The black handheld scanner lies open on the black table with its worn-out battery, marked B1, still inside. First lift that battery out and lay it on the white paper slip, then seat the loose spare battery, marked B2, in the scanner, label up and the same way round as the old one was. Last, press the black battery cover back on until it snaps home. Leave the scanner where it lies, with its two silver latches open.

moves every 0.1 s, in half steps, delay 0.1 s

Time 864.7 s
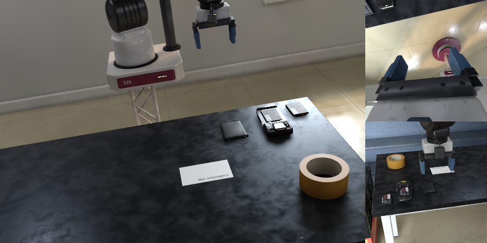C529 R515606550500600500401500488094e454461659

hold
R507506496
R517514486500500500466
R533528474
R549542459500502500500
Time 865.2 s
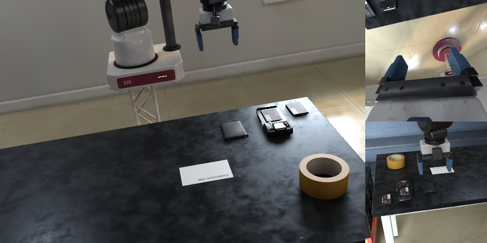C529 R517608548500600500401500488094e456462657

R563554450
R570558446500502500500
R570560443
R570562443499502498500
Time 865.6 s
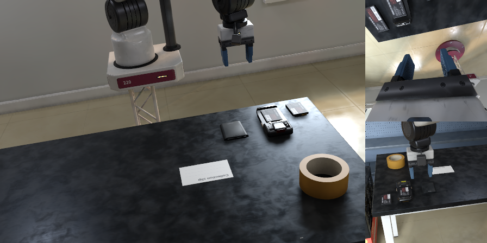C529 R531620537499600501401500490060e466470643

R570564446499504498500
R566568448
R554572455
R539572468499502498500
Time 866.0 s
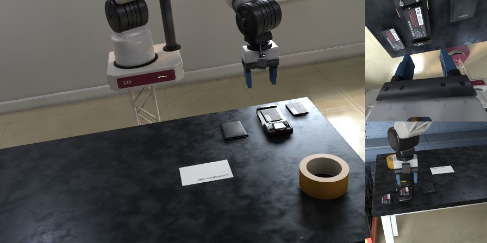C529 R546634525500600501400500492060e479483628

R521558481
R507538493
R502520499
hold
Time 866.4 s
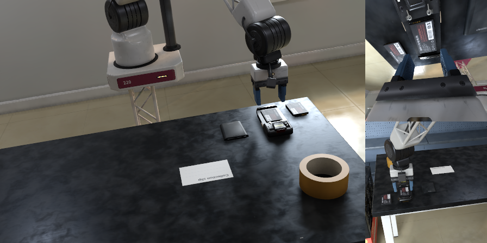C529 R550645522500600500400500493060e485491620

hold
hold
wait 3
R500506486
R499512469500498500500
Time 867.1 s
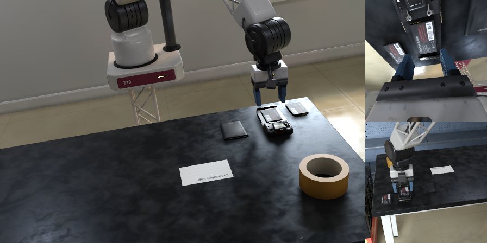C529 R550646522501600500400501492060e485492620

R498526468500496500500
R498534475500496500500
R499532487
R500520493
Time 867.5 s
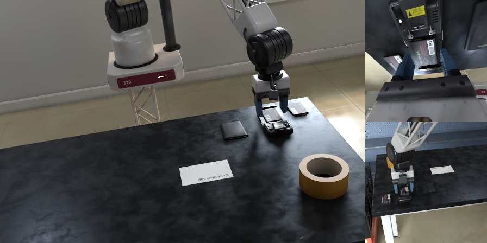C529 R550652516500600500400500490060e487496614

hold
hold
R498500501498500501474
hold
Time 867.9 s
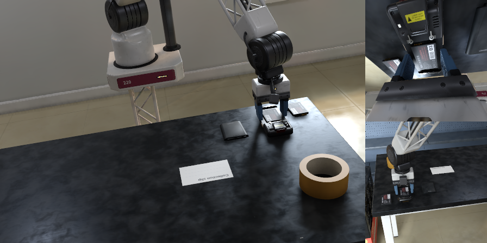C529 R549653515500600500400500490060e487498613

R501500502
hold
R500500500
hold
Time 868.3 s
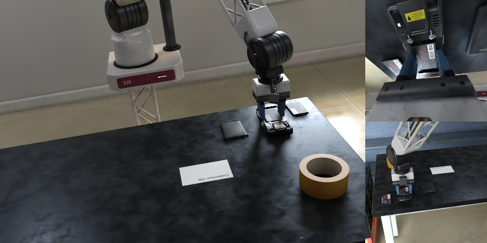C529 R550653516500600499400500490046e487498613

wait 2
R500488500
R499474498
R489456486500496500500
R474446471502490499500
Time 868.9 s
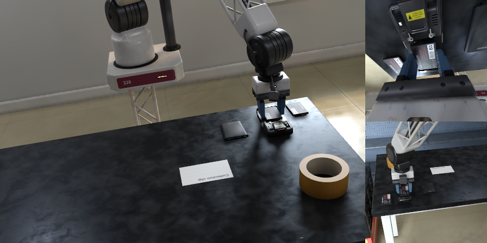C529 R549651515500600499400500490045e487497614

R453450449502474499500
R437468431500456500500
R426486422500442500500
R426494419498434501500
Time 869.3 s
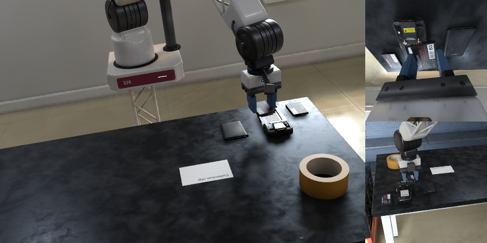C529 R540641505501600500404501471045e480494612

R425498420498430501500
R425498420500430500500
R425498420500430500500
R426502419498428501500
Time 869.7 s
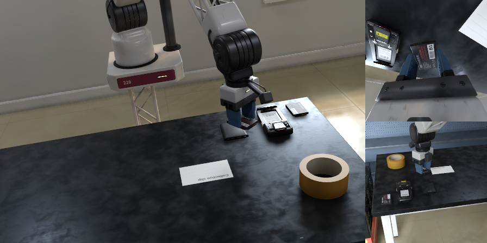C529 R523640488501600500431501427045e472498603

R426506419498428501500
R426512422500432500500
R432526427500440500500
R442544435498450501500
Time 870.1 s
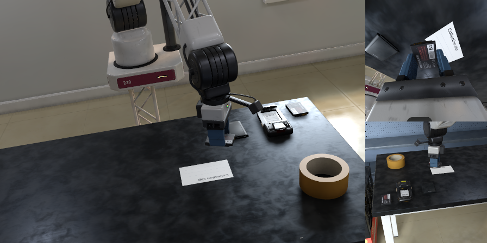C529 R507642470500600501478501402045e465505593

R460556457498470501500
R483554480500488500500
R494542494500496500500
R499524498497498499515
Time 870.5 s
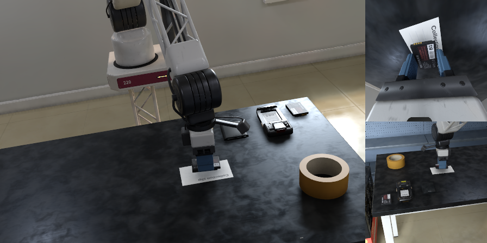C529 R498652460500600501503501400045e462514584

R500512500
R501504502500502500500
hold
R500502500
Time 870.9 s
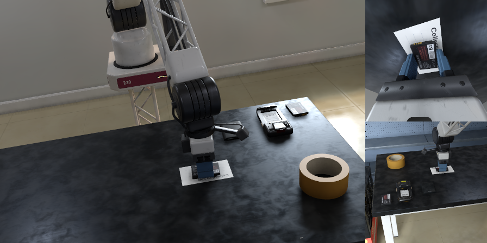C529 R498656460500600500503500400045e462516583

hold
hold
hold
R500484500
R504464502
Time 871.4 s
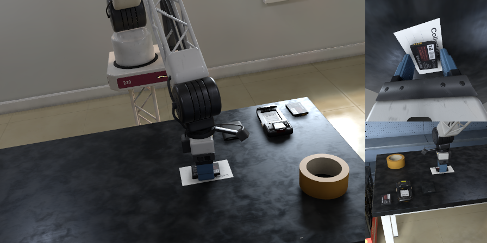C529 R498656460500600500503500400060e462516583

R517444515500504500500
R535436532500510500500
R554446551500522500500
R570468567500536500500
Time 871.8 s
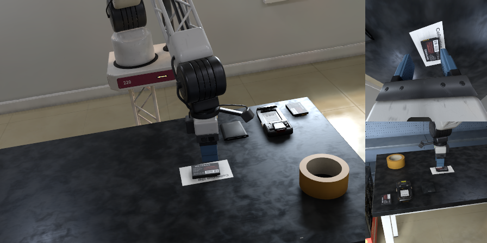C529 R503644465500600500497500400060e463509589

R578484573500546500500
R579492575500552500500
R579500575502554499500
R579500575502554499500
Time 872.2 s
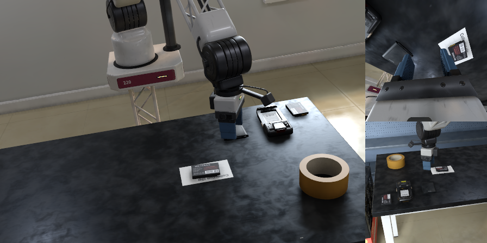C529 R520640481500600499462499407060e470502599

R579502575503556501500
R578498573500556500500
R578502573500554500500
R579500575500554500500
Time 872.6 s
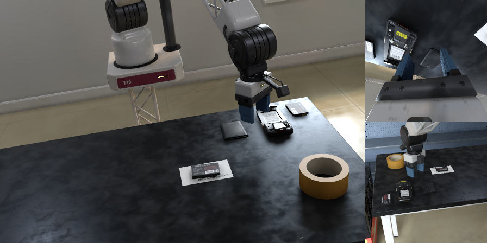C529 R537641497500600500428500431060e478498607

R579500575502556499500
R578500573502554499500
R578502573500550500500
R578504573500544500500
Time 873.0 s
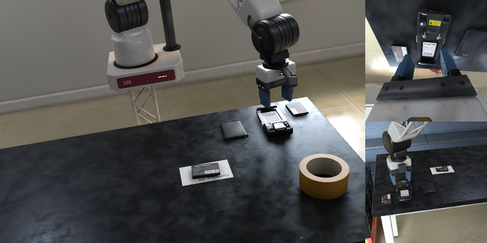C529 R555641513500600500406500466060e486495616

R572514568500532500500
R561524558500518500500
R537530535502508499500
R513530513
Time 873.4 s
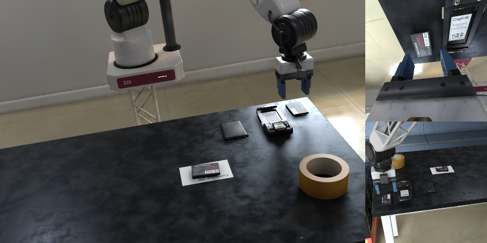C529 R569644527499600500401499486060e494495622

R500520500
hold
R500500500
R500500500
hold
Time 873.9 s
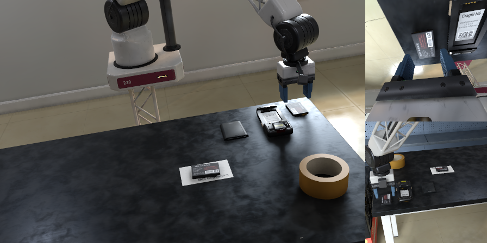C529 R570648528500600500401500486060e496497621

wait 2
R502510492
R502520484
R501530487
R503534493
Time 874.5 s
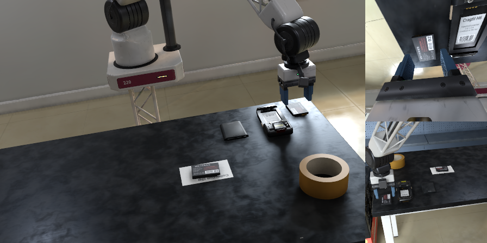C529 R570650526500600500401500486060e497498620

R501528497
R500516500
R500506500
hold
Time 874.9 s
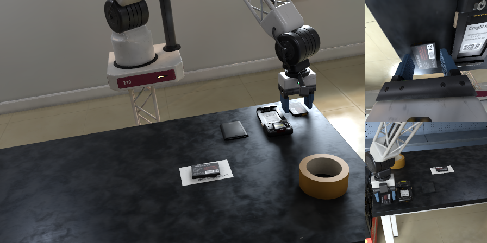C529 R570655525500600500401500486060e498502617

R502500499500500500474
hold
R500500500
hold
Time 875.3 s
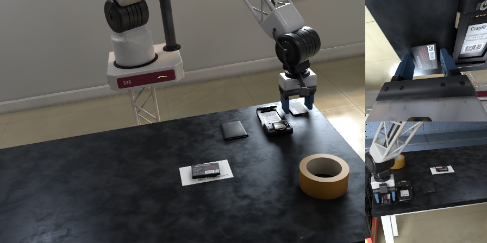C529 R570656525500600501401500486060e498502617

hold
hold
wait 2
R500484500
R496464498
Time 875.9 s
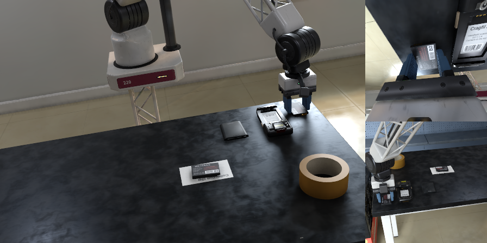C529 R570656525500600501401500486045e498502617

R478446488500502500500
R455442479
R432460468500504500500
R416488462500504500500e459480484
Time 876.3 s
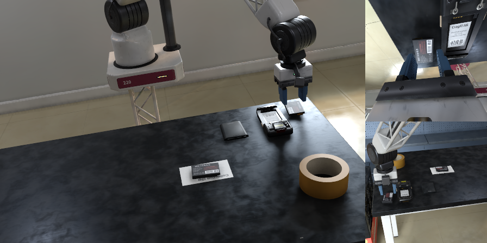C529 R565646523500600500401500487046e493496620

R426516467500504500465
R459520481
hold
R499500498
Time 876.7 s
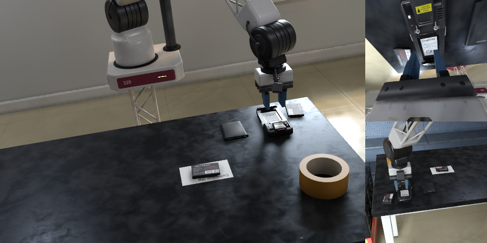C529 R551646516500600500401500490034e487495616

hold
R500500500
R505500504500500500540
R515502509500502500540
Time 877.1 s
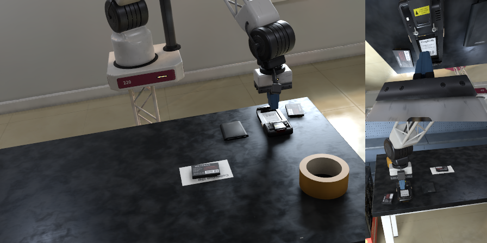C529 R551646516500600500401500490000e487495616

R530502517500508500540
R545504526500516500540
R554504532500520500540
R555506534500520500540
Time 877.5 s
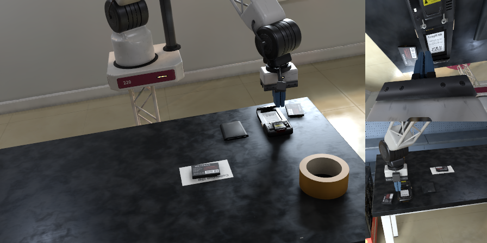C529 R557647520500600500400500496009e490495617

R547504529500516500529
R532504520500510500500
R518502512
hold
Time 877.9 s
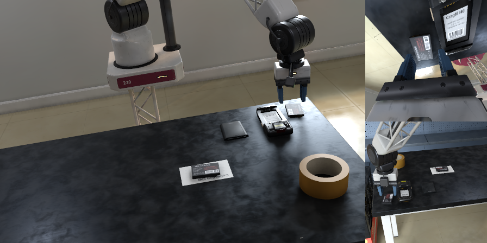C529 R567648525500600500400500508052e495496620

hold
hold
R500500500
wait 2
R502510492
R503522486
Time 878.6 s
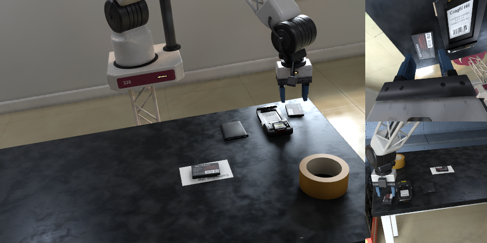C529 R568648526500600500400500508052e495496620

R501530490
R501530494
R501526497
R501518497
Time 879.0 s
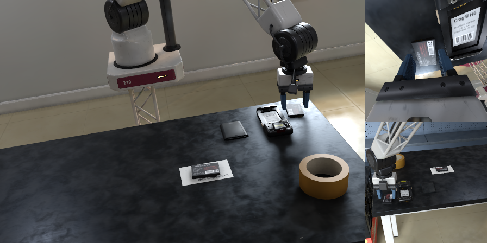C529 R568653524500600500400500508052e497500617

hold
R500502500
R500500500500500500482
hold
hold
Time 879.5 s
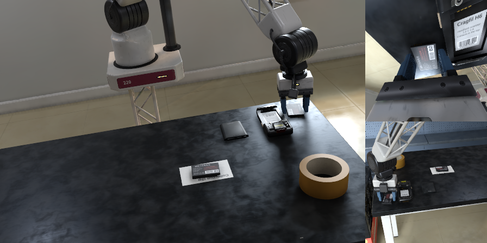C529 R568656524500600500400500508052e498501616

hold
hold
hold
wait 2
R500484500
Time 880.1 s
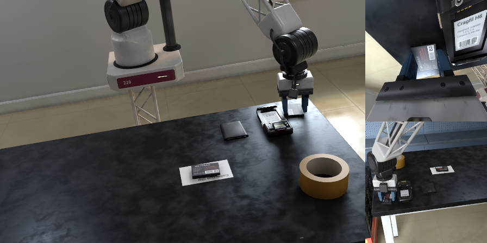C529 R568656524500600500400500508045e498501616

R497466499
R483448492500494500500
R463444483500488500500
R438458471500482500500
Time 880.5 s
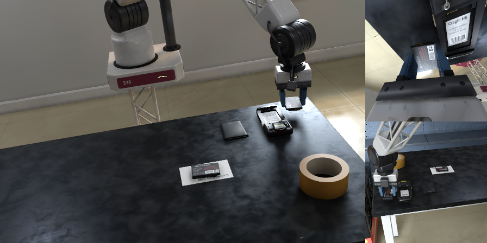C529 R566648523500600500400500505045e495498618

R420486464500478500500
R430514469500482500500
R453528478501488502500
R476530489
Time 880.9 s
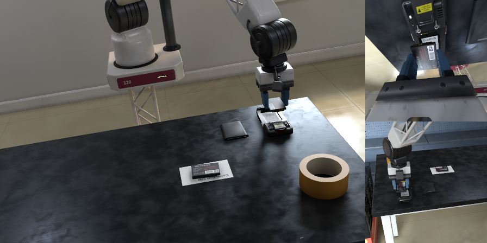C529 R551646516500600500400500491045e487494617

R492518495
R500508500
hold
R500500500
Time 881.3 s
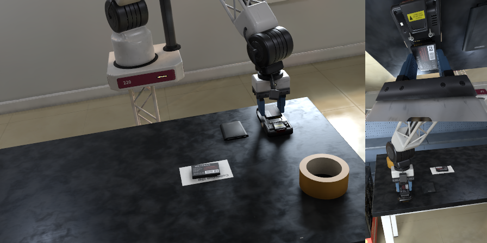C529 R549650515500600500401500490045e487497614

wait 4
R500504500
R502508499
R502510499
R500510500
R498512501
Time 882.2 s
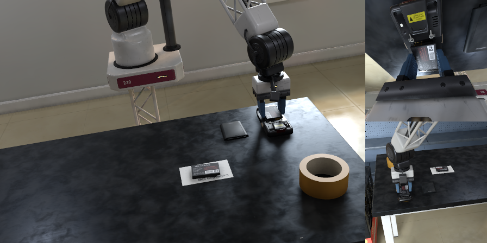C529 R550651515500600500401500490045e487497614

R500510500
R500508500
R500506500
R500504500
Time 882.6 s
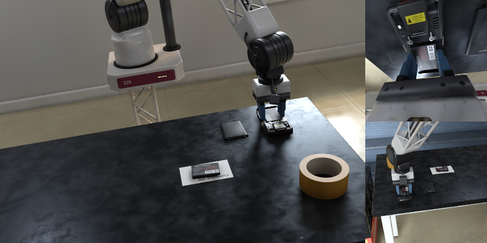C529 R549654515500600500401500490045e488499613

R500504500500500500500
hold
hold
R500502500
R500500500500500500515
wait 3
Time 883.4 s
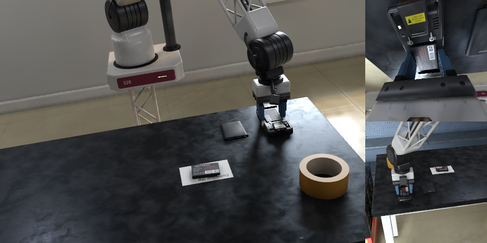C529 R550654515500600500401500490058e488499613

hold
hold
R498484501
R493466500500500500525
R470454491
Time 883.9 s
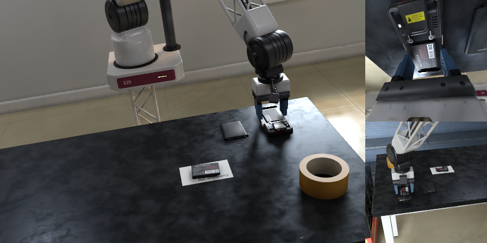C529 R549651515500600500401500490060e487498613

R441456486
R418468479500502500500
R404490476
R402506478500502500500
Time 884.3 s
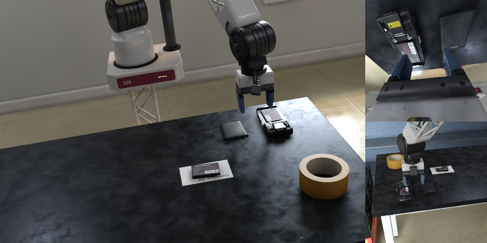C529 R535644511500600500400500491077e479492616

R415514479
R449524488
R481528496
R494520499
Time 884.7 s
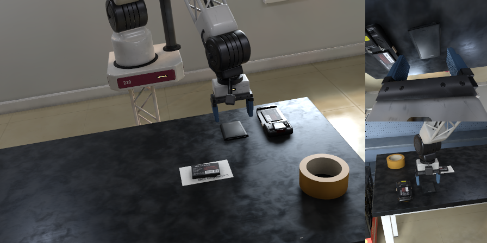C529 R521647508501600500400501491085e471491613

hold
hold
hold
R501500502
hold
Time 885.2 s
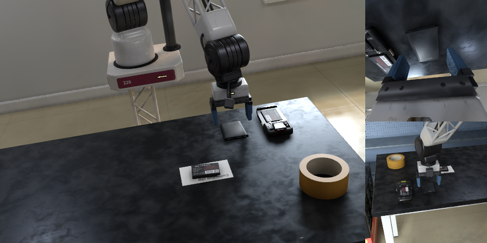C529 R520649508500600500400500491085e472493612

R500500500
hold
R501502497
R500510493
R500518486500498500500
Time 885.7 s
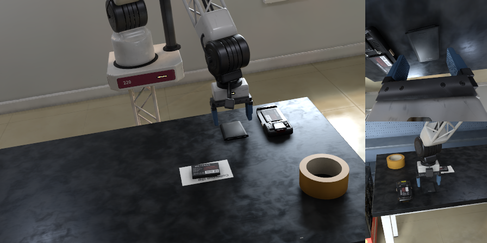C529 R520650508500600500400500491085e472493612

R501528487500496500500
R500532493500496500500
R501528497
R501516497
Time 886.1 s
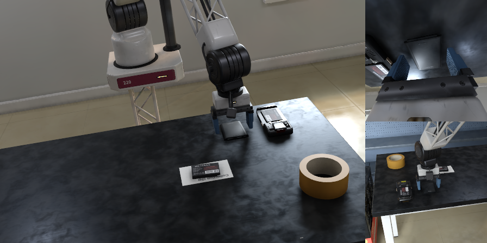C529 R520656505500600500401500489085e473496608

R500508500
hold
hold
R500498500500500500470
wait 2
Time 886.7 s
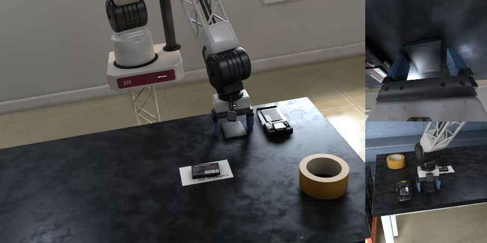C529 R520657505500600500401500489085e473498607

hold
hold
hold
hold
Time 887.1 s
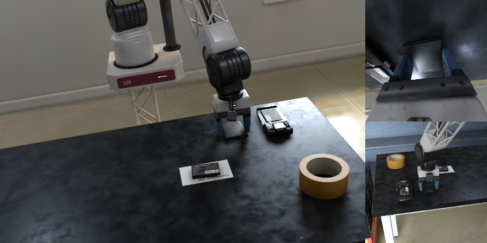C529 R520657505500600500401500489067e473498607

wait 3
R500486500
R503468501
R518448505
R536442512
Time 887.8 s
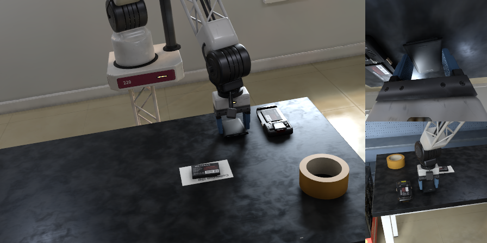C529 R520654505500600500401500489066e473496609

R562452522
R582472531
R592492536500502500500
R590506532
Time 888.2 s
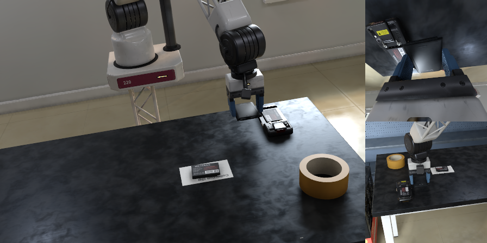C529 R533644510500600500401500489066e477492615

R571520525
R549528516
R524528508
R507520503
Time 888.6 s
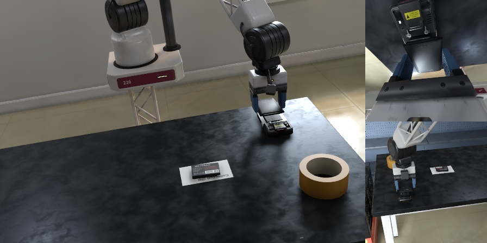C529 R548647515500600500401500490066e485495616

R498510501
hold
hold
hold
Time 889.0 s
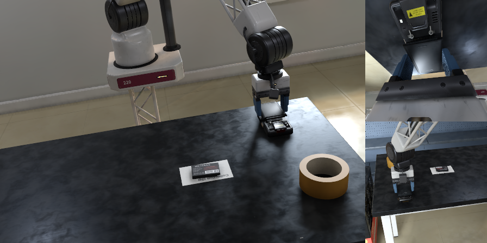C529 R549650516500600500401500490066e486496615

R500500500
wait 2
R500502500
R500506500
R500510500500502500500
R500512500
R500510500
